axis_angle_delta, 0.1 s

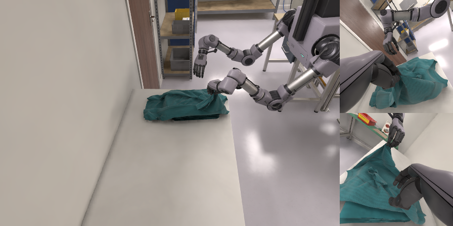R 593 -173 1007, 6 17 -98, 32 93 18, 34, tips 15 22 124, 23 72 125, 5 72 125, -13 71 122, -33 72 110. L 545 86 1037, 7 -27 -96, -24 93 -27, 0, tips 14 -48 121, 21 -57 126, 5 -57 125, -11 -50 122, -29 -52 110. Base. Camera 793 1152 1868, 3 -74 -67, -100 2 -6

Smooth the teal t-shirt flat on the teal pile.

right position: 0.2 -0.6 0.1; rotation: -0.39 0.37 -0.84 0.7; gripper: 3.4; thumb: 0.0 0.0 0.0; index: 0.0 0.1 0.0; middle: 0.0 0.0 0.0; ring: 0.0 0.0 0.0; little: 0.0 0.0 0.0
left position: -0.2 -0.3 0.1; rotation: -0.67 0.52 -0.53 0.3; thumb: 0.7 -3.2 -2.1; index: -0.2 2.5 -1.2; middle: 0.0 1.3 -0.6; ring: 0.0 -0.1 0.0; little: 0.0 0.0 0.0
